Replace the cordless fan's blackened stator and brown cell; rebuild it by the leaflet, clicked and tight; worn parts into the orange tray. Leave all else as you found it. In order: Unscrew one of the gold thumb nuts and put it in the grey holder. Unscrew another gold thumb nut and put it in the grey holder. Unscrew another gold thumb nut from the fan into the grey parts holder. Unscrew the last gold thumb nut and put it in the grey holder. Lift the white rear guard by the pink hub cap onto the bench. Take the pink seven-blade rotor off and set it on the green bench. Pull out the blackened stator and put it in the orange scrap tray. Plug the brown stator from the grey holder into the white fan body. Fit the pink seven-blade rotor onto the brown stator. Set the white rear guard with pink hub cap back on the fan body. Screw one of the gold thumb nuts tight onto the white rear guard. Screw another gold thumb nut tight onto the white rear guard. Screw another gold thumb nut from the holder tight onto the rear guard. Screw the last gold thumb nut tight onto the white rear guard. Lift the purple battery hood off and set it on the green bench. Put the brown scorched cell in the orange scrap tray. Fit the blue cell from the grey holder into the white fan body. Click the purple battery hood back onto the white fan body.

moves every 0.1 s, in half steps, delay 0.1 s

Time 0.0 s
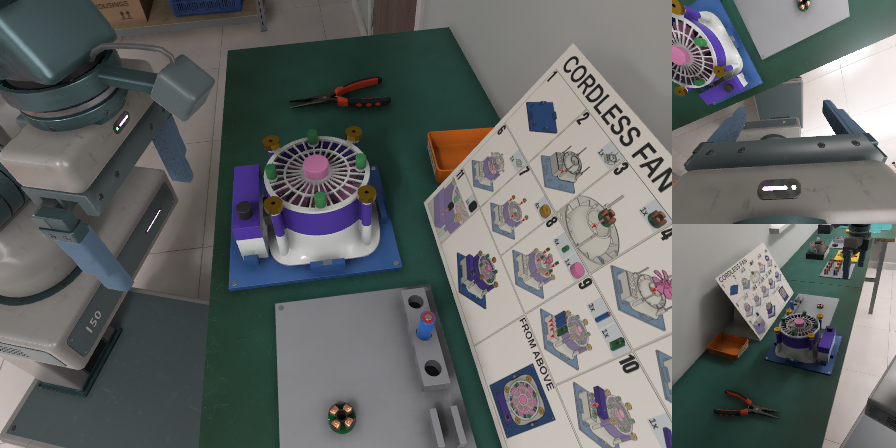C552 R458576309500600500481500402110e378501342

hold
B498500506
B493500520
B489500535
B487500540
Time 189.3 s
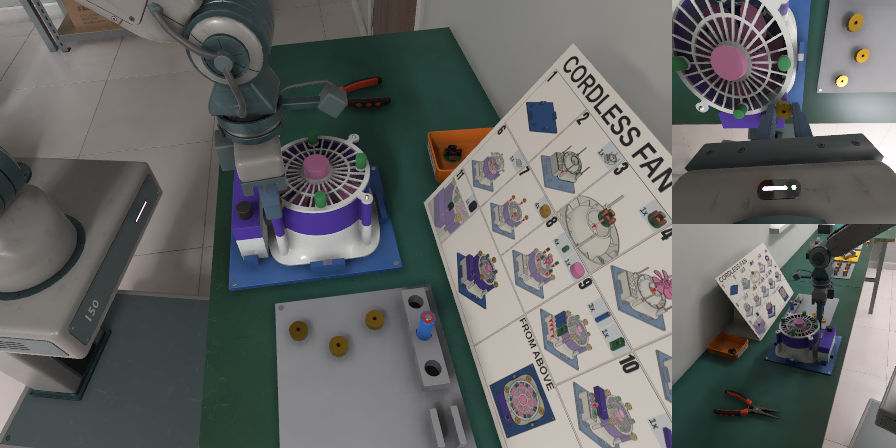C552 R475609342499600500510500400022e400505342

R503500499499622497500
R503500499501622498500
R503498499501622498500
R501498498501622498500
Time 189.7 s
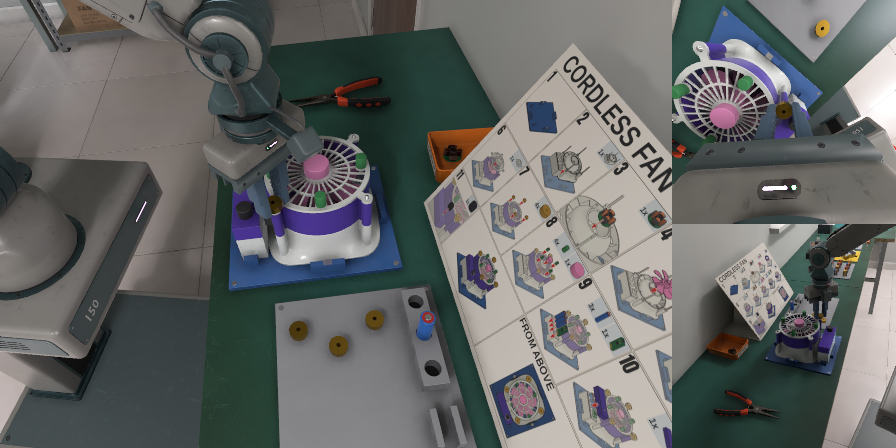C552 R475609342500600500429500430022e399505343

R501498498501622498500
R501498498501622498500
R501498498501622498500
R501498498501622498500
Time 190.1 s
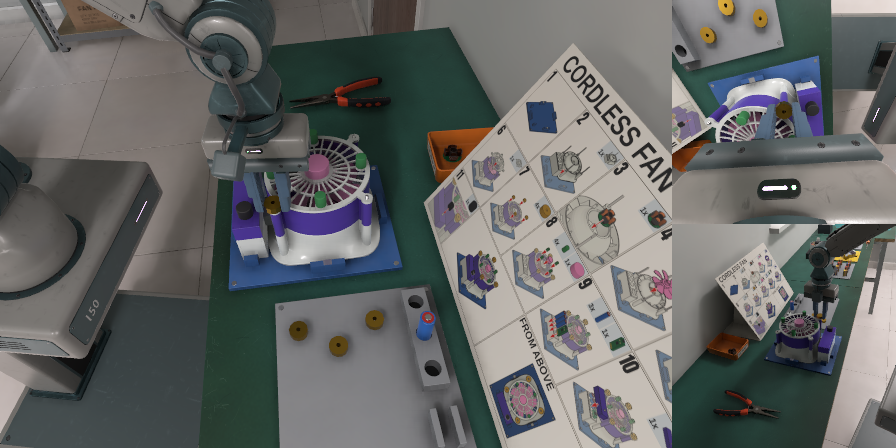C552 R475609342500600500401499512022e400505344

R500498500498622499500
R500498500498622499500
R500498500500622500500
R500498500501614498500
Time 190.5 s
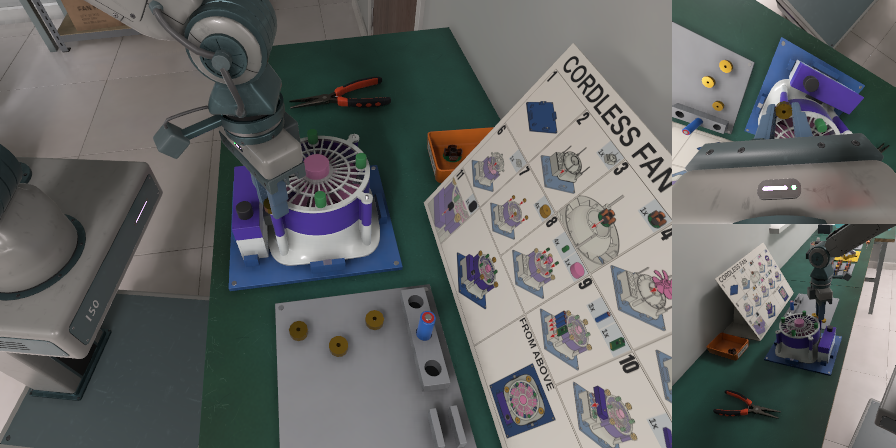C552 R475609342499600500447500585022e400505346

R500498500500572500500
R500498500500528500500
hold
hold
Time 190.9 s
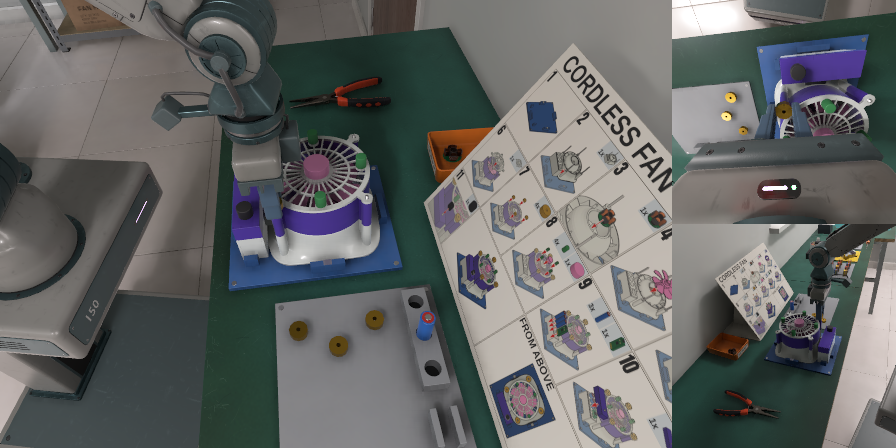C552 R475609342500600500488500599022e400505347

R500498500500450500510
R500498500500400500509
R500498500500378500500
R498500499500378500500
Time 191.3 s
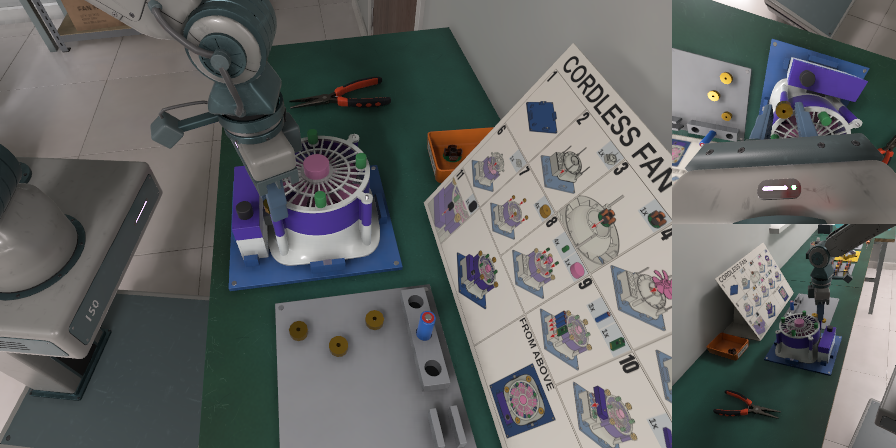C552 R475609342500600500445500584031e400505346

R498502499500378500500
R500500500500378500500
R500500500500378500500
R501500498500378500500
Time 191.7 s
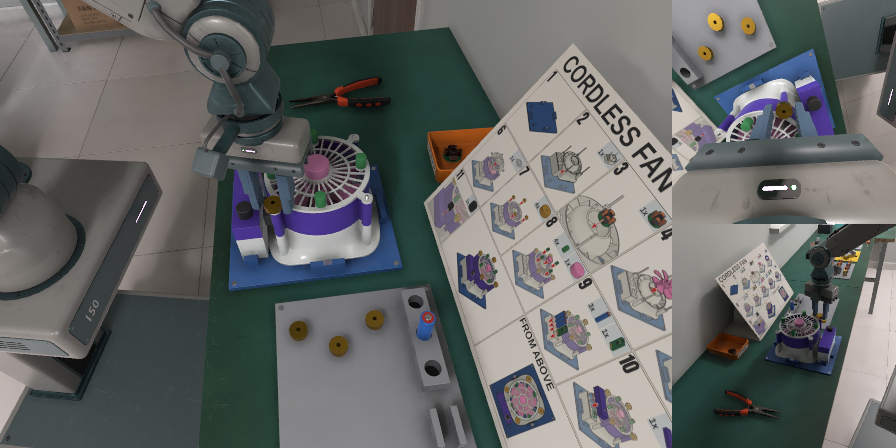C552 R475609342500600500400500509031e399505345

R500500500499378502500
R500500500499378502500
R500500500500378500500
R500500500500378500500
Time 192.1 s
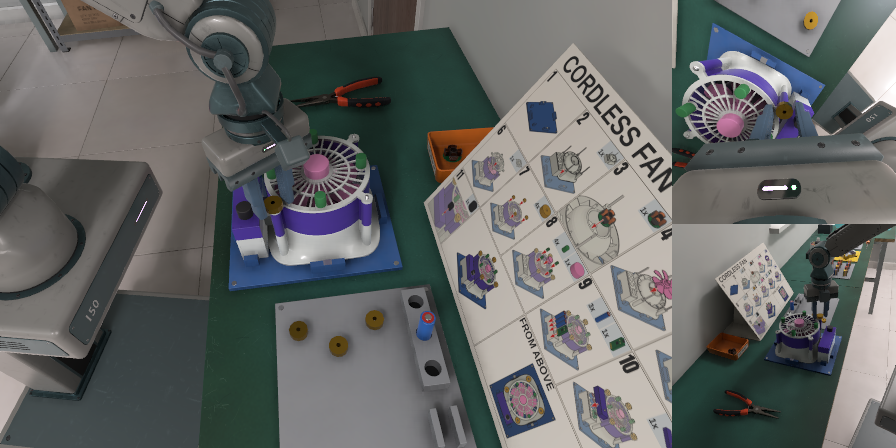C552 R475609342500600500430500428031e400505344

R500500500500378500500
R500500500500380500500
R500500500500380500500
R500500500499378502500
